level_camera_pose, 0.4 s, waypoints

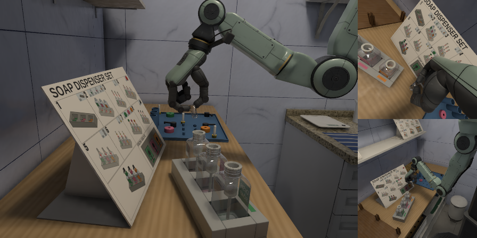R 43 178 699, 28 96 9, -92 29 -27, 4, tips 22 38 128, 24 70 130, 8 52 83, -13 49 73. Base. Camera 341, 1 28 96, 100 -4 0
R511544425528596509408529473004t500500500i500500500m500500500r500500500 B500500500

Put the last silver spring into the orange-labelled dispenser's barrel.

R512540401536593510411537474001t500502500i500499499r499500500
